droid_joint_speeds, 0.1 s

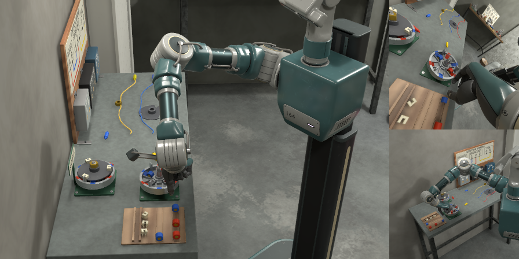R joints 110 16 -124 81 -59 104 10, 504 -99 68, -1 -1 -100, -72 -69 1, 10, tips 15 30 124, 15 64 125, 7 44 73, -10 39 64, -21 39 58. Torso joints 630. Base. Camera 1257 846 1063, -55 -62 -55, -75 66 1

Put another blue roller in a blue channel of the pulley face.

[-0.10, -0.22, 0.04, -0.13, -0.21, -0.03, -0.32, 0.89, 0.000, 0.000, 0.000, 0.000, 0.000, 0.000, 0.000, 0.000, 0.000, 0.000, 0.000, 0.000, 0.000, 0.000, 0.000, 0.000, 0.000, 0.000, 0.00]
